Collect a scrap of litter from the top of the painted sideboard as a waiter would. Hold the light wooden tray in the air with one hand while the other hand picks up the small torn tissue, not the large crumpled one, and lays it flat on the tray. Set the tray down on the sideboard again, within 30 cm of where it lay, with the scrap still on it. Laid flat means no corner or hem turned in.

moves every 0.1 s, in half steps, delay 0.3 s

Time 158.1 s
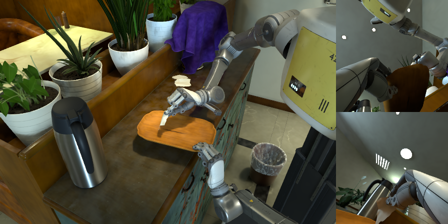C538 R493642433423541451468409475000t517542635i518556636m507548568r489547560e569623540 L526667416438488578481598500001t517460633i526441634m505444634r489438630e603659319

R541522520509496488500t502515495 Lt495461479m499513492
R560522533509498490500t502515495 Lt495461479
R562524535507500490500t502515495 Lt495461479m502517489
R560524535509500490500t502515495 Lt495461479i497516493
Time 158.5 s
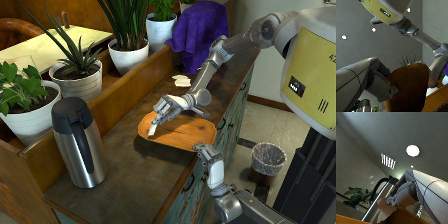C538 R488646428430548447463413468000t517542635i518556636m507548568r489547560e566621540 L526667416438488578481598500001t517460633i524441634m504444634r489438630e603659319

R558524533509500490500t502515495 Lt495461479m502516490
R554524533509500488500t502515495 Lt494461479m500514492
R551524529509502488500t502515495 Lt494461480m500513493
R547522527511502489500t502515495 Lt494461480
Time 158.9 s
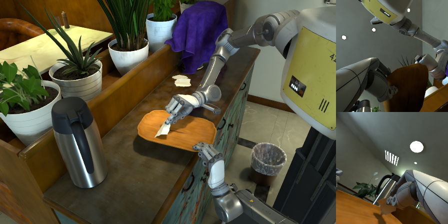C538 R501652435434556450457417463000t517542635i518556636m507548568r489547560e574614547 L527667416438488578481598500001t517460633i525441634m506445634r489438630e603659319

R543520522511500487500t502515495 Lt495461479m500515491
R535516520509500488500t502515495e507470514 Lt495461479m503517489
R529508516506500492500t502515495 Lt495461479m501515491
R520502509t502515495 Lt494461480m499511494
